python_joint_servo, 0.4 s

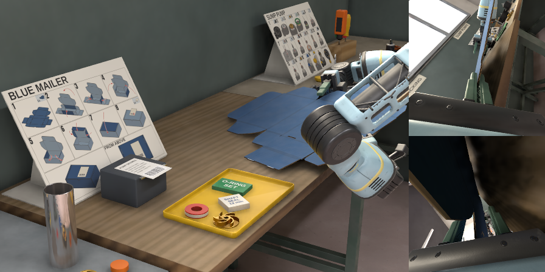R joints 60 40 -53 62 139 -78 -4, 507 -197 862, -7 98 -19, -16 -20 -97, 48. L joints 68 38 -125 111 -90 -65 52, 320 35 841, 64 -76 12, -9 -24 -97, 3. Torso joints 458. Base. Camera -187 1602 1436, 50 -79 -34, -85 -53 0
right.servo_j([1.050, 0.698, -0.917, 1.085, 2.434, -1.353, -0.072])
right.gripper.move(0.048)
left.servo_j([1.180, 0.661, -2.174, 1.944, -1.575, -1.136, 0.905])
left.gripper.move(0.003)
torso.move(0.458)
base.move(0.000, 0.000, 0.000)

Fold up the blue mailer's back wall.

right.servo_j([1.050, 0.698, -0.916, 1.084, 2.434, -1.354, -0.072])
right.gripper.move(0.000)
left.servo_j([1.179, 0.659, -2.174, 1.941, -1.579, -1.139, 0.909])
left.gripper.move(0.000)
